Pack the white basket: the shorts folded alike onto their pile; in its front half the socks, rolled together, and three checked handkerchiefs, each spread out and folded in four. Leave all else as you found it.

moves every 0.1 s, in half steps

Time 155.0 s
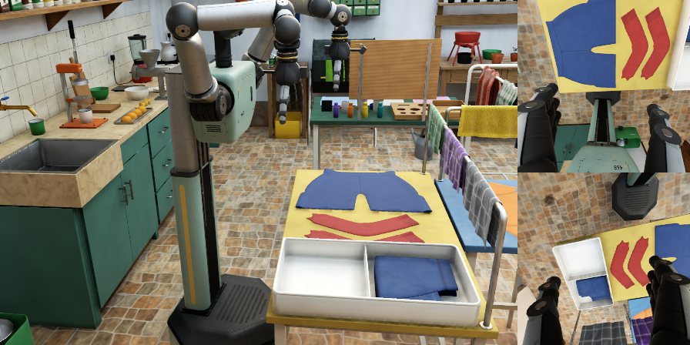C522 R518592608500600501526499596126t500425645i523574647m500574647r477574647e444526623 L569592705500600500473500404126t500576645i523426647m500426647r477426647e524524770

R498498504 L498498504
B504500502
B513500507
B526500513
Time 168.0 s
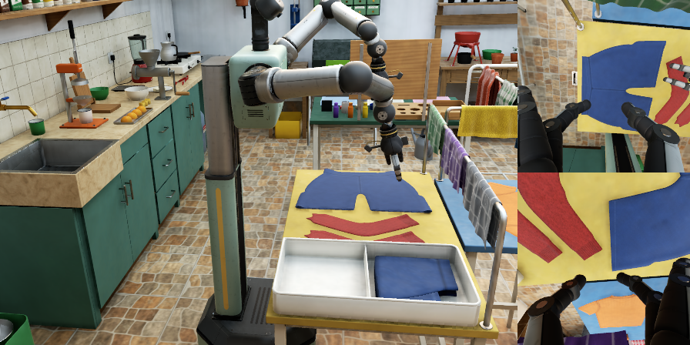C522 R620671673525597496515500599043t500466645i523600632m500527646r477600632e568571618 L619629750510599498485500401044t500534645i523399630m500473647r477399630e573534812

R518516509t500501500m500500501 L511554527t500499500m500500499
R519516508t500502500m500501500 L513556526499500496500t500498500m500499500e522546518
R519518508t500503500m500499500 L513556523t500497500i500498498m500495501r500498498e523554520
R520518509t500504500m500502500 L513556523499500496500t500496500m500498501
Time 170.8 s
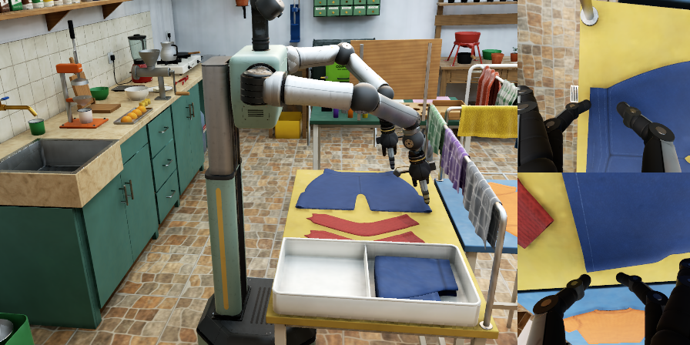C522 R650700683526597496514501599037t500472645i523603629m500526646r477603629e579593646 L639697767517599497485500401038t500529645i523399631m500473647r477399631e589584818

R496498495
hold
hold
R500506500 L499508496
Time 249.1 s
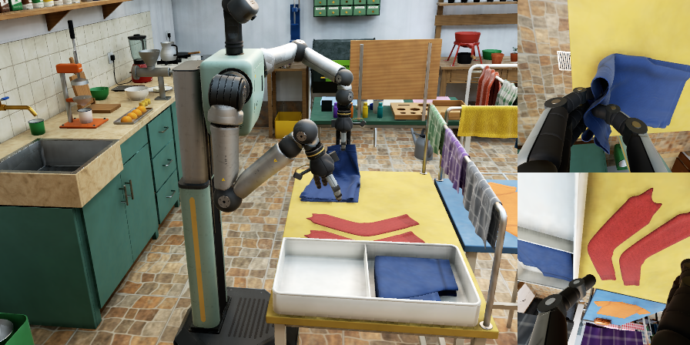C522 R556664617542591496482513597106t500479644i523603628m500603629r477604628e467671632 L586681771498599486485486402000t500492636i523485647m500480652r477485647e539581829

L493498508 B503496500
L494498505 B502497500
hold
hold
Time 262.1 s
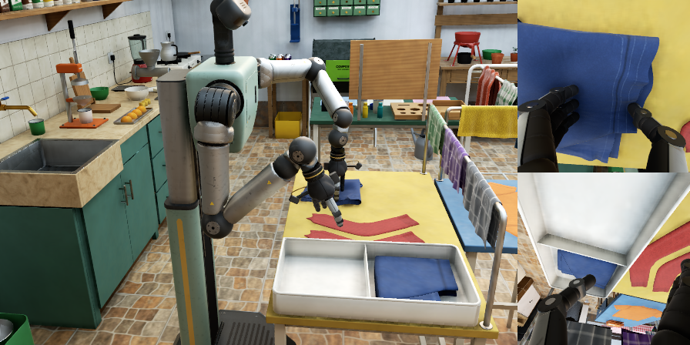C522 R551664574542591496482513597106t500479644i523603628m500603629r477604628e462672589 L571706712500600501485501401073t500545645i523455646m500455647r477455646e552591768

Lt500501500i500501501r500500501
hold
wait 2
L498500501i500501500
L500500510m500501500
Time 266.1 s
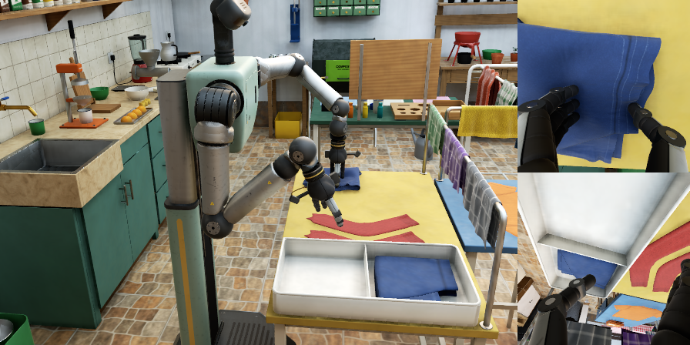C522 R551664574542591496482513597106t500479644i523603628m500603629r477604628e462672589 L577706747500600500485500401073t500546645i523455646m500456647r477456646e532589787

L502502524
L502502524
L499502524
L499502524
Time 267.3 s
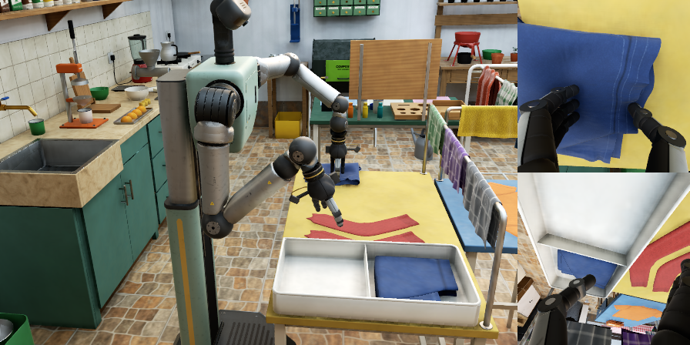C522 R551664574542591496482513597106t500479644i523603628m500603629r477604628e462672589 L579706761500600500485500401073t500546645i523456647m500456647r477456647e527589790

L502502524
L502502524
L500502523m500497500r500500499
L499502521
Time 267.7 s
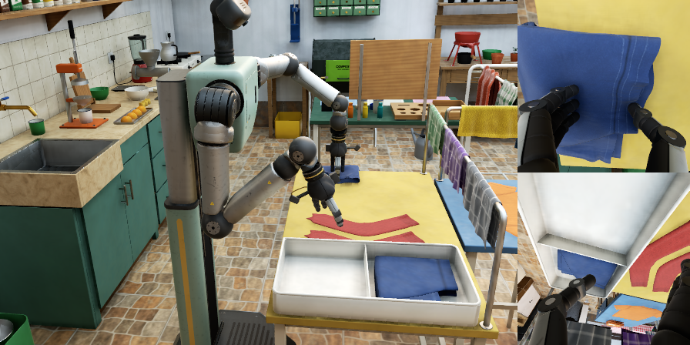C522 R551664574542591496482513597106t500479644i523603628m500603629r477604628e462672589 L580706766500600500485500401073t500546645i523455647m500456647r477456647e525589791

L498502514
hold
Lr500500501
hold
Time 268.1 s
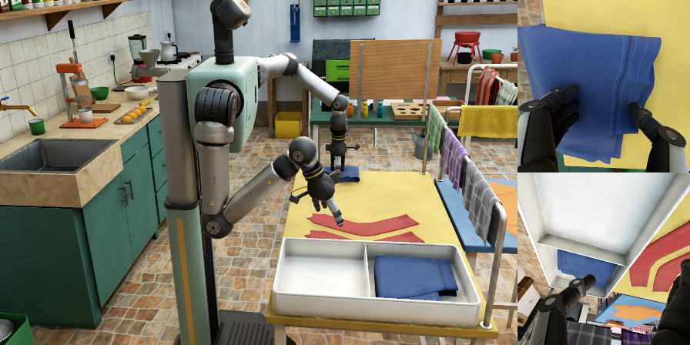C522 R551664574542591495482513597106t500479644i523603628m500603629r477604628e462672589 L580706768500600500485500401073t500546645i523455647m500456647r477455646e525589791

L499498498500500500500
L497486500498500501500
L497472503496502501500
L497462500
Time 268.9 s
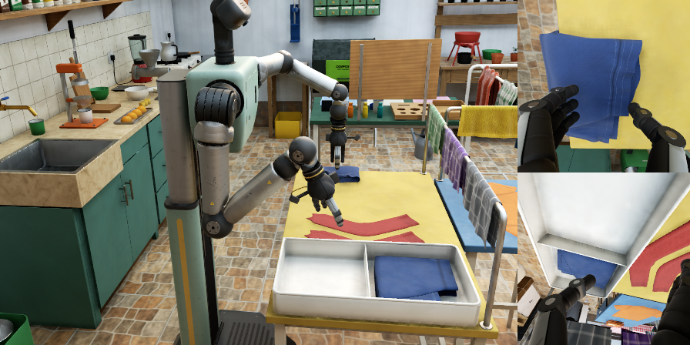C522 R551664574542591495482513597106t500479644i523603628m500603629r477604628e462672589 L580694768500600496484496401074t500546645i523456647m500454647r477455647e519587794

L497458500
L499468498498500501500
hold
hold
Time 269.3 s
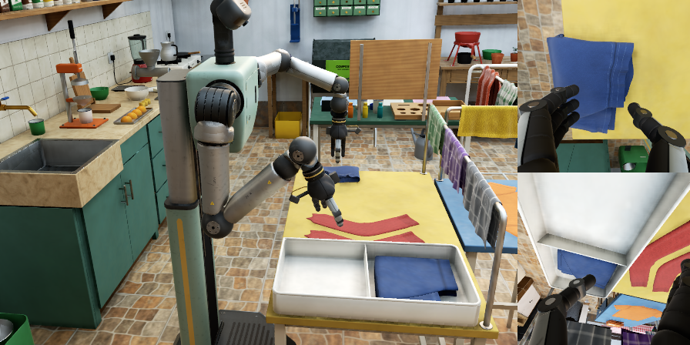C522 R551664574542591495482513597106t500479644i523603628m500603629r477604628e462672589 L580688768499600494484494401073t500546645i523456647m500455647r477455647e517586795

hold
hold
B500502500
B498509500
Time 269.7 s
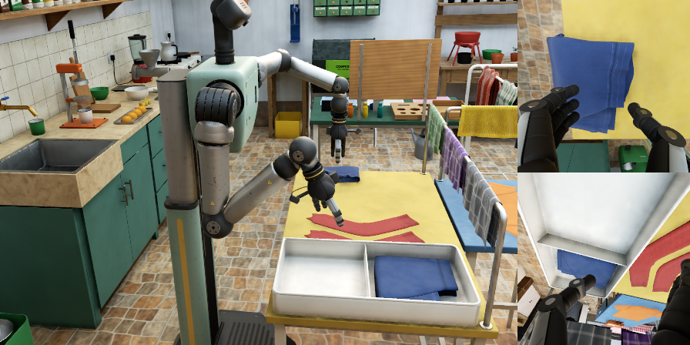C522 R551664574542591496482513597106t500479644i523603628m500603629r477604628e462672589 L580688768499600494484494401073t500546645i523456647m500455647r477455647e518586795

B495521500
B492534499
B490545499
B489552499
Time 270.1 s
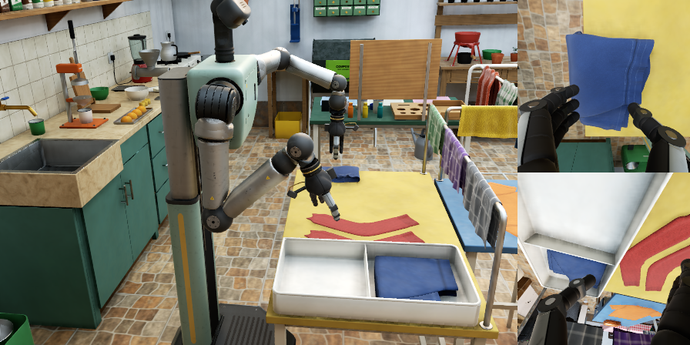C522 R549665587542591496482513597106t500479644i523603628m500603629r477604628e460672603 L579687781499600495484495401073t500546645i523456647m500455647r477455647e517586809

B488556499
B488556499
B489552499
B490547500
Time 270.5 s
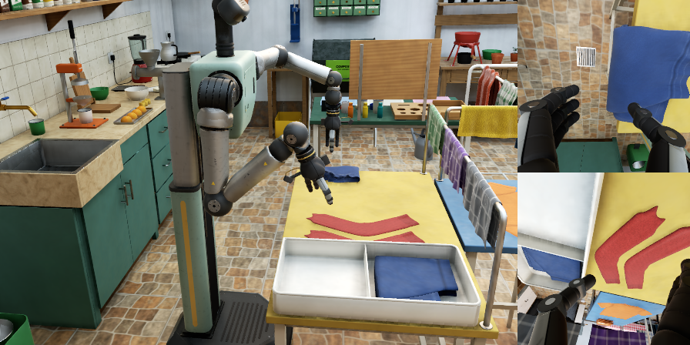C522 R548664613542591495482514597106t500479644i523603628m500603629r477604628e459672628 L578688807498600494484494401073t500546645i523456647m500455647r477455647e516586834

B492537500
B494526500
B497514499
hold
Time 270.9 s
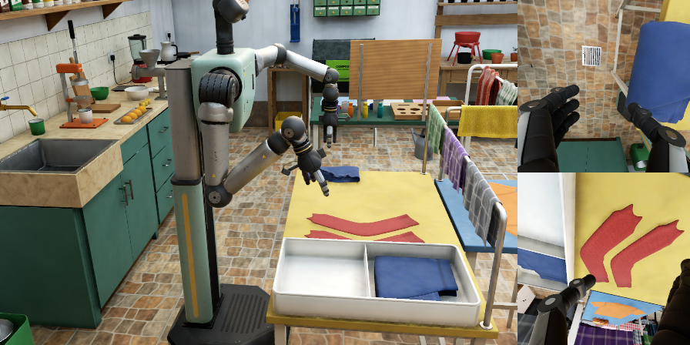C522 R547664626542591495482514597106t500479644i523603628m500603629r477604628e458672640 L577688820498600494484494401073t500546645i523456647m500455647r477455647e515586846

hold
hold
hold
hold
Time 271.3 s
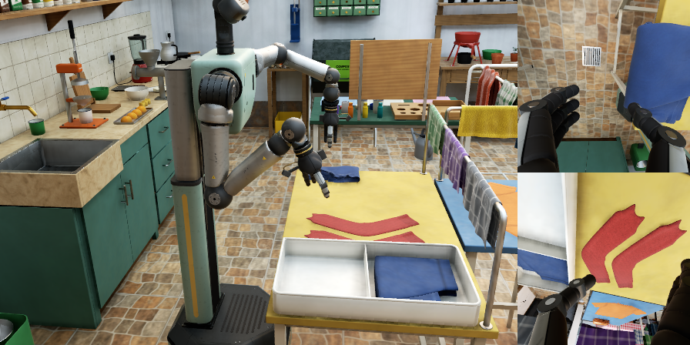C522 R547665624542591495482513598106t500479644i523603628m500603629r477604628e458672640 L577688818498600495484494402073t500546645i523456647m500455647r477455647e515586846

hold
hold
hold
hold
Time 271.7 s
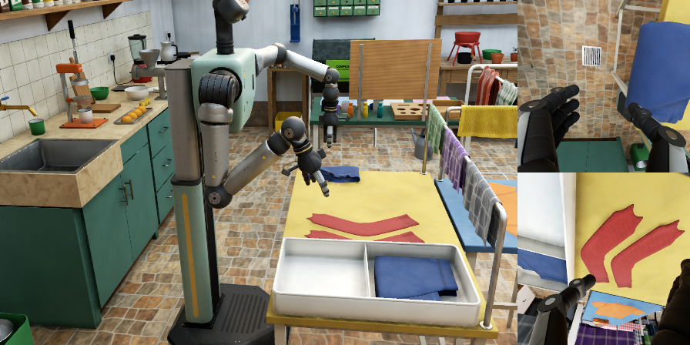C522 R547664625542591495482513597106t500479644i523603628m500603629r477604628e458672640 L577688819498600494484494401073t500546645i523456647m500455647r477455647e515586846

L500498500497500500500t500501500i500499500
L506506508486500501500t500504500i500496500m500496500r500496500
L515514516475500504500t500505500i500495500
L517516515473500504500m500496500
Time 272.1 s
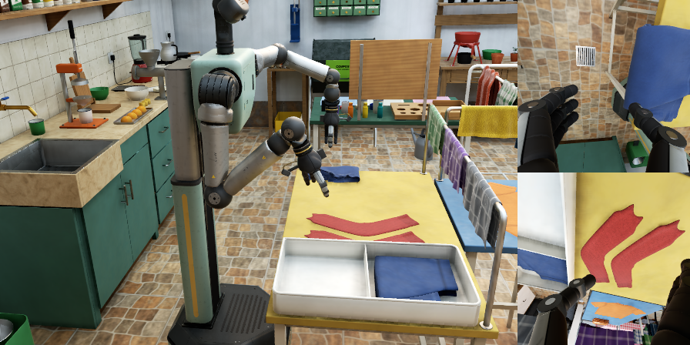C522 R547664625542591495482513597106t500479644i523603628m500603629r477604628e458672640 L579690821497599484484484403077t500548645i523453647m500453647r477453647e516586846

L516518507473500504500e527494486
L513516507474498503500e535478482
L515514509471498503500e542480479
L512516508470500504500e546498474
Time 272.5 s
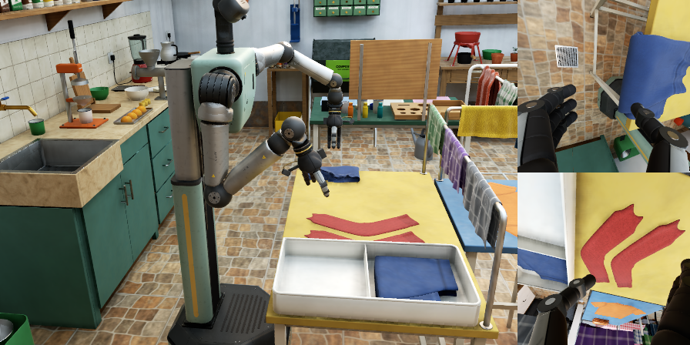C522 R547664625542591495482513597106t500479644i523603628m500603629r477604628e458672640 L583694822494593463486463408081t500550645i523451647m500451647r477452647e523584842

L512520508468500505500e546520471
Re502500499 L508522507467498503500e540534473
L504522505467498503500e533550474
L501522502467498503500e529562472
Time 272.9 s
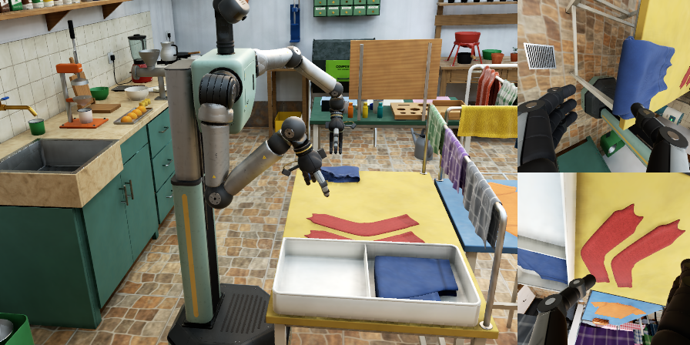C522 R547664625542591495482513597106t500479644i523603628m500603629r477604628e458672640 L586698824491581442488441420081t500550645i523451647m500451647r477452647e532590836

L497526497467500503500e525576470
L499526493467500503500e516586469
L500528490468500505500
L498526488471500503500
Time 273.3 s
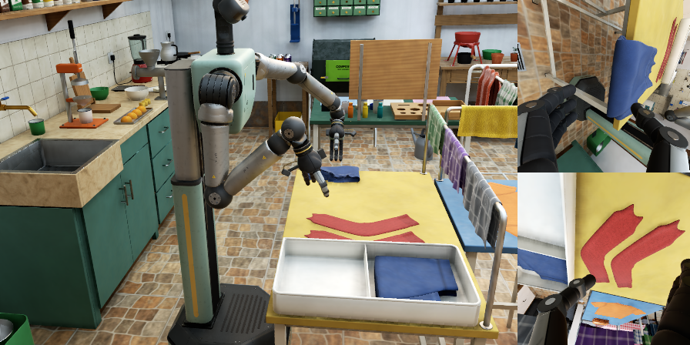C522 R547664625542591495482513597106t500479644i523603628m500603629r477604628e458672640 L586705822488563423490422438082t500550645i523451647m500451647r477452647e537609828

L497520487476498502500e492632435
L488514492487498503500e486604447
L483506498e490552475
Le499512496
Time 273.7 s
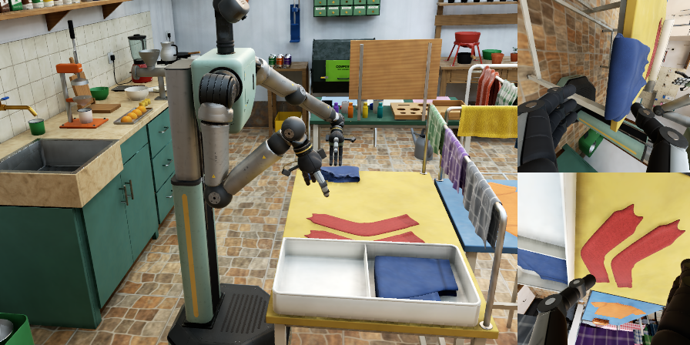C522 R547664625542591495482513597106t500479644i523603628m500603629r477604628e458671640 L585708821487554417492416447082t500550645i523451647m500451647r477452647e535629818

hold
L499496498500500500500
hold
L497496497
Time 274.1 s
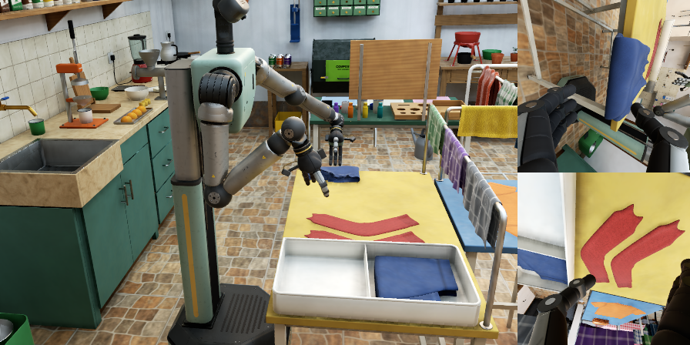C522 R547664625542591495482513597106t500479644i523603628m500603629r477604628e458671640 L585708821487554417492416447082t500550645i523451647m500451647r477452647e535629818

hold
Le501496507
Le500488516
R499502498 Le499484518
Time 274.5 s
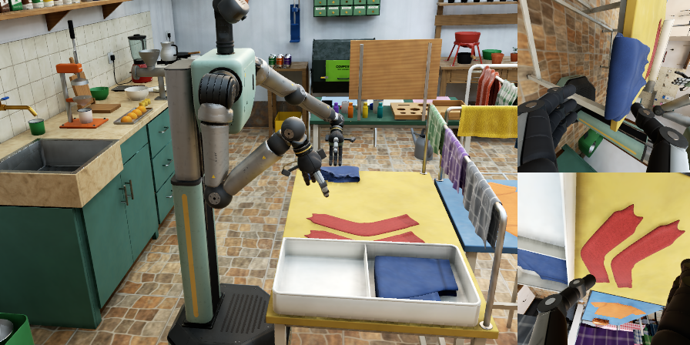C522 R547664625542591495482513597106t500479644i523603628m500603629r477604628e458672640 L585708821487554417492416447082t500550645i523451647m500451647r477452647e535628819

R499504498 Le498482520
R496508498 Le498484520
R496510498 Le499486518
R499510498 Le498488517
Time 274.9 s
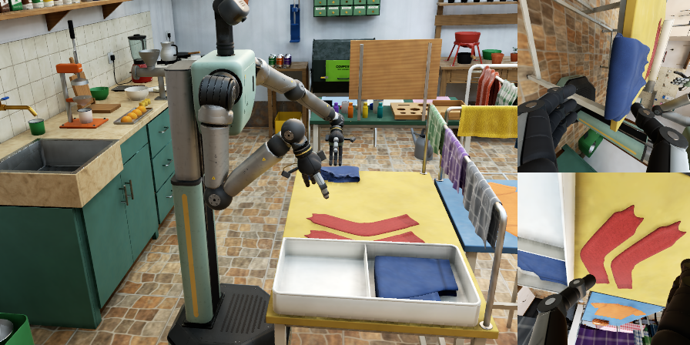C522 R547666625542591495482513597106t500479644i523603628m500603629r477604628e458674640 L585708821487554417492416447082t500550645i523451647m500451647r477452647e534624824

R499512498e503512497 Le498490517
R496514498e502516499 Le498490517
R496516498e502518499 Le500492516
R499516498e503518500 Le498492514
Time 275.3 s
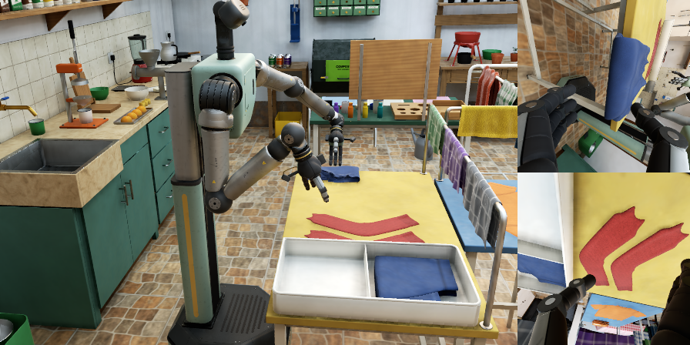C522 R547669625542591495482513597106t500479644i523603628m500603629r477604628e458677640 L585708821487554417492416447082t500550645i523451647m500451647r477452647e533621828

R499518498e503518500 Le497494512
R499520498e502520499 Le497496512
R497520497e503522497 Le497496512
R497520497e503522497 Le497498512
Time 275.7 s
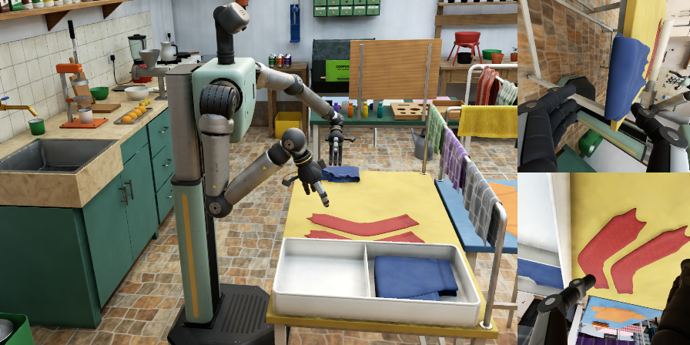C522 R547673625542591495482513597106t500479644i523603628m500603629r477604628e458681640 L585708821487554417492416447082t500550645i523451647m500451647r477452647e533620831

R497522500e502524499 Le498500510
R497522500e502522499 Le498500510
R497522500e502524499 L497496497e498500510
R497522497e503524500 Le498500510
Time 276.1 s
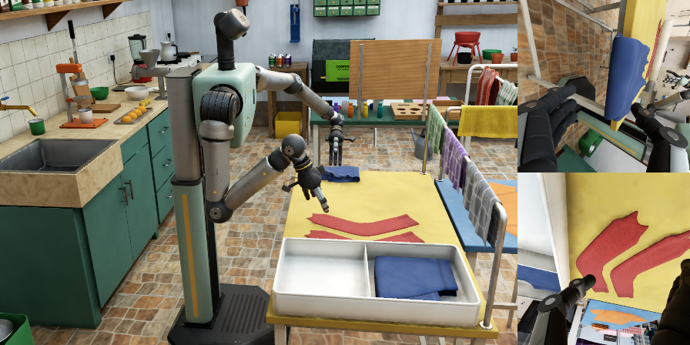C522 R547679625542591495482513597106t500479644i523603628m500603629r477604628e458687640 L585708821487554417492416447082t500550645i523451647m500451647r477452647e532619834

R497522497e503524500 Le498502507
R499522498e503522497 Le498504507
R499522498e503522497 Le497504505
R499518498e502520499 Le498504504
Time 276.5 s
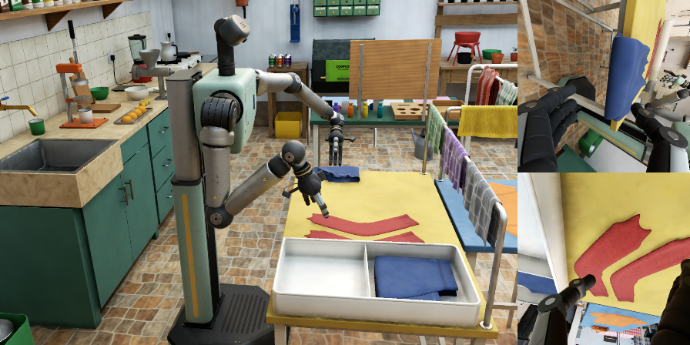C522 R547684625542591495482513597106t500479644i523603628m500603629r477604628e458692640 L585708821487554417492416447082t500550645i523451647m500451647r477452647e531619836

R497518500e502520499 Le498504504
R497518500e502518499 Le498504504
R497516497e502518499 Le498504504
R497514497e503516500 Le500504503
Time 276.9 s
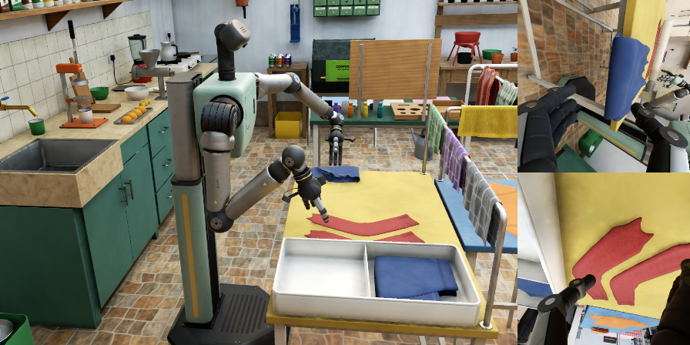C522 R547688625542591495482513597106t500479644i523603628m500603629r477604628e458696640 L585708821487554417492416447082t500550645i523451647m500451647r477452647e530619837

R497514500e502514499 L497498497
R497512500e502512499
R499508498e502510499 Le505500496
R499508498e503508500
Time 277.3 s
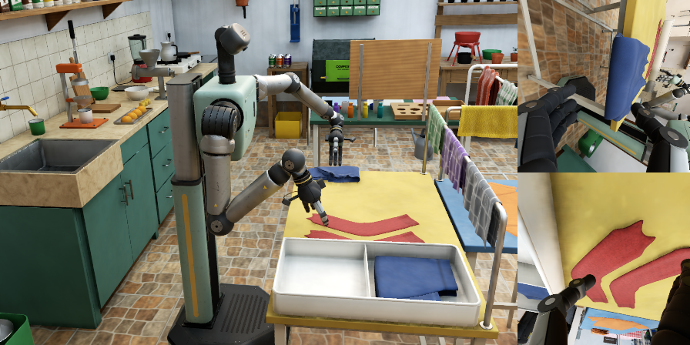C522 R547691625542591495482513597106t500479644i523603628m500603629r477604628e458699640 L585708821487554417492416447082t500550645i523451647m500451647r477452647e530619838

R497506497e502506499
L499498498500500500500
R497500500 L497498500
hold
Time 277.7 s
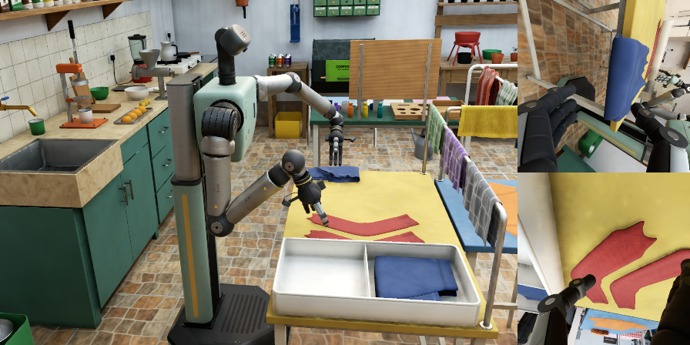C522 R547692625542591495482513597106t500479644i523603628m500603629r477604628e458699640 L585708821487554417492416447082t500550645i523451647m500451647r477452647e530619837

hold
hold
L497506487493500501500t500502500i500498500m500498500r500497500
L494516477486500501500
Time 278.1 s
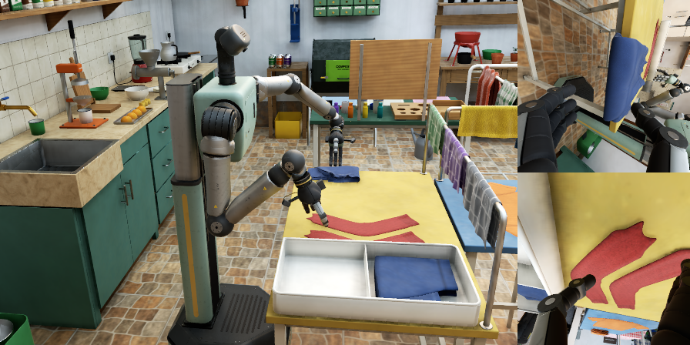C522 R547692625542591495482513597106t500479644i523603628m500603629r477604628e458699640 L585709819487551415492414450083t500551645i523450647m500451647r477451647e530620837

R499500498 L493518472484500503500
L494516474484498503500
L493512472486498501500
L492510471486500501500
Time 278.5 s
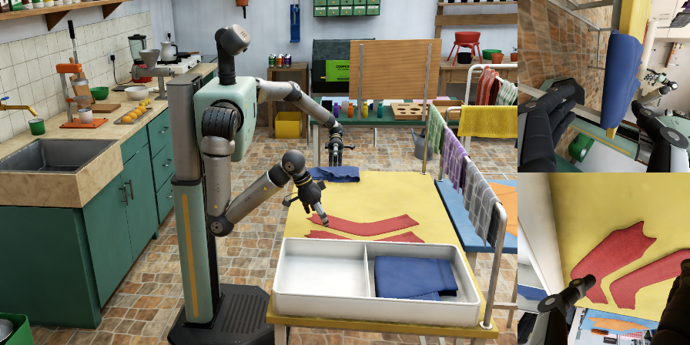C522 R547692625542591495482513597106t500479644i523603628m500603629r477604628e458699640 L584713813486540409494408461085t500552645i523449647m500450647r477449647e530629836

L493506469487500503500
L495504471488500502500
L493500469491500502500
L493498469494500502500
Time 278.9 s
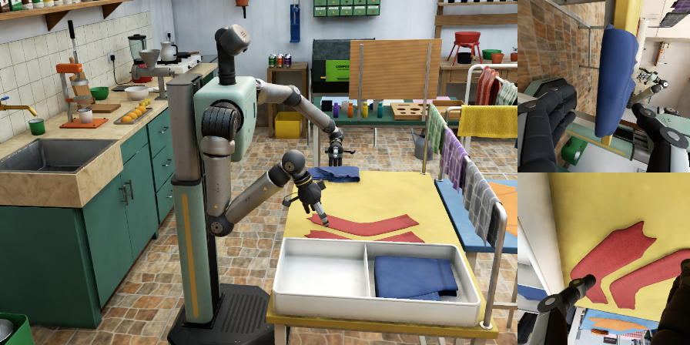C522 R547692625542591495482513597106t500479644i523603628m500603629r477604628e458699640 L583714807486532406496405468085t500552645i523449647m500450647r477449647e530634835

L492498471494500499500
L493498469494500499500
L495498468496500501500
L494498467496500501500
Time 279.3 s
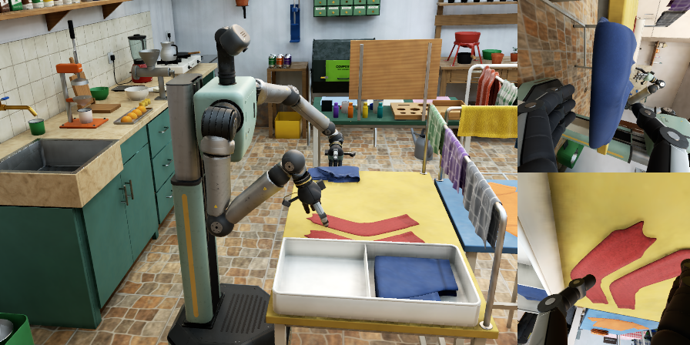C522 R547692625542591495482513597106t500479644i523603628m500603629r477604628e458699640 L582714800485528405496404472085t500552645i523449647m500450647r477449647e529634835

L492498468496500501500
L493500472496500501500
L495498481
hold
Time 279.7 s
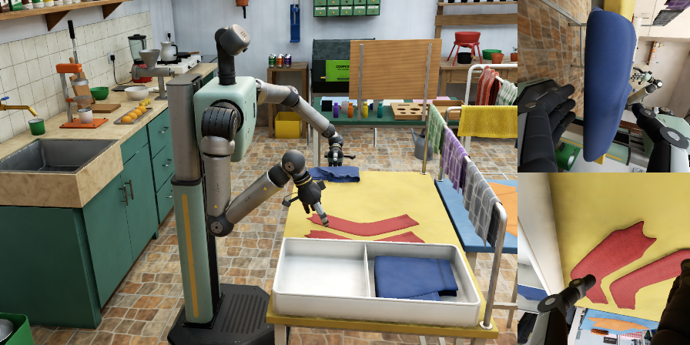C522 R547692625542591495482513597106t500479644i523603628m500603629r477604628e458699640 L581714795485526405497403475085t500552645i523449647m500450647r477449647e528634836

hold
hold
L499498496t500495500i500503500m500503500r500503500
L498498491t500494500i500505500m500505500r500504500
L497496490r500504500
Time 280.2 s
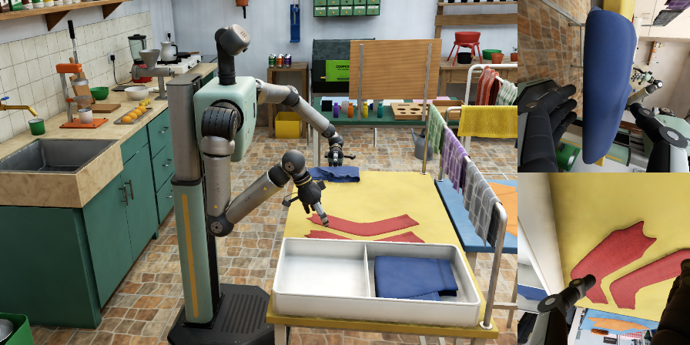C522 R547692625542591495482513597106t500479644i523603628m500603629r477604628e458699640 L581714794485526405496403474078t500548645i523452647m500453647r477452647e528634836

L497496490500498497500t500497500i500504500m500504500r500504500
L496496488r500503500
L495498491t500503500i500500499m500501500r500500499
Lt500496500i500503500m500504500r500503500
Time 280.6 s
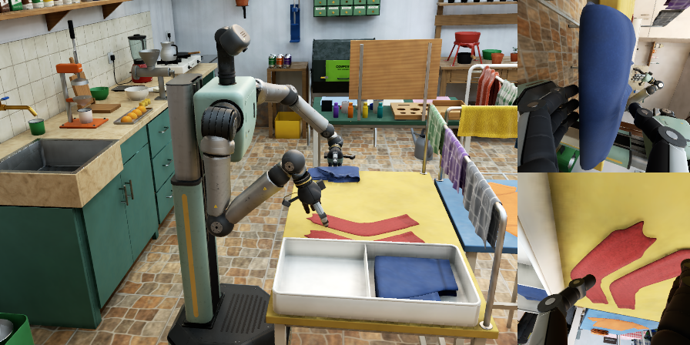C522 R547692625542591495482513597106t500479644i523603628m500603629r477604628e458699640 L580714792486526404496403474075t500548645i523455646m500455647r477454646e527633837

L497498497t500501500i500501500m500501500r500501500
Lt500498500i500502500m500501500r500502500
Li500499500m500499500
Li500502500m500502500r500502500
Lt500495500i500505500m500505500r500505500
L500496500r500505500
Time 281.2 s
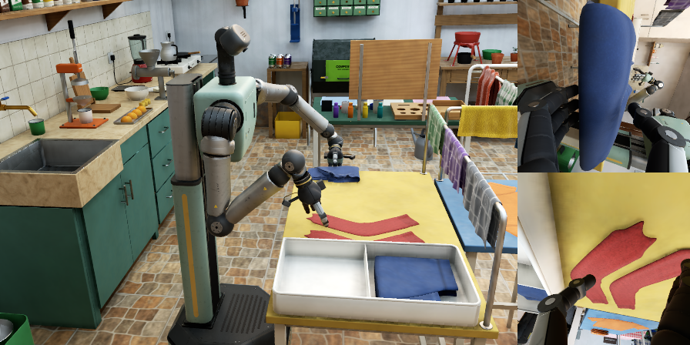C522 R547692625542591495482513597106t500479644i523603628m500603629r477604628e458699640 L580714792486526404496403474070t500545645i523458646m500458647r477457647e527633837

L498496501i500505500m500505500r500505500
L497496500500502500500t500495500i500505500m500505500r500505500
L497496500t500495500i500505500m500505500r500505500
L500494500t500495500i500505500m500505500r500505500
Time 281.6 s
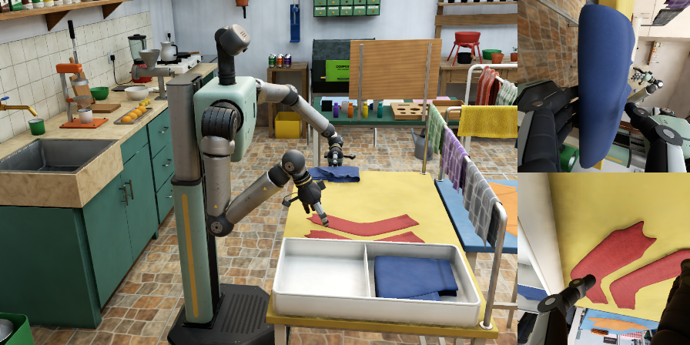C522 R547692625542591495482513597106t500479644i523603628m500603629r477604628e458699640 L580714793485526405496403474059t500540645i523464646m500464647r477463647e527633837

L498496501t500495500i500505500m500505500r500505500
L498496501501500502500t500495500i500505500m500505500r500505500
L497496500t500495500i500505500m500505500r500505500
L497496500t500495500i500505500m500505500r500505500
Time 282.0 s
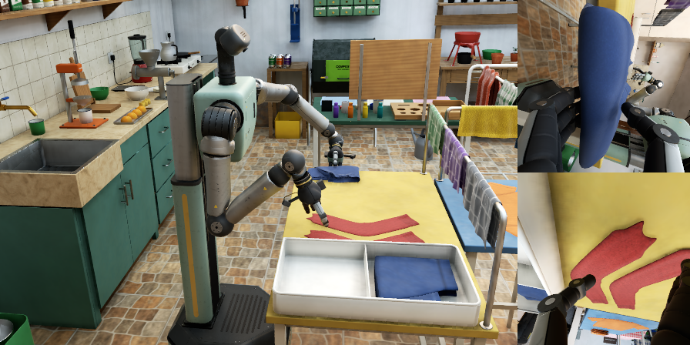C522 R547692625542591495482513597106t500479644i523603628m500603629r477604628e458699640 L581713793485526405496403474049t500536645i523468647m500469647r477468647e527633837

L498496501t500495500i500505500m500505500r500505500
L498494501t500495500i500505500m500505500r500505500
Lt500495500i500505500m500505500r500505500
L498494501t500494500i500505500m500505500r500505500
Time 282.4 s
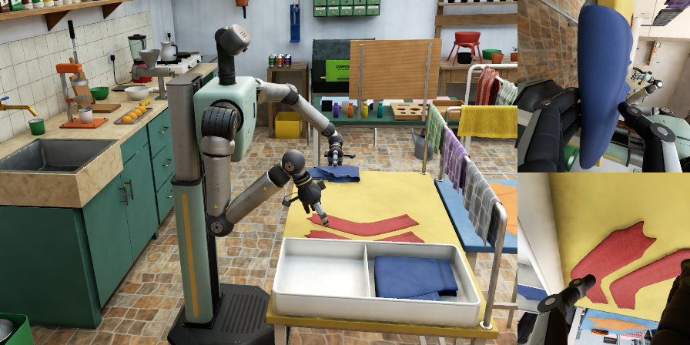C522 R547692625542591495482513597106t500479644i523603628m500603629r477604628e458699640 L581713793485526405496403474039t500531645i523474647m500474647r477473647e527632837

Lt500494500i500505500m500505500r500505500
L498494501t500494500i500505500m500505500r500505500
Lt500494500i500505500m500506500r500505500
L498496501t500494500i500505500m500506500r500505500
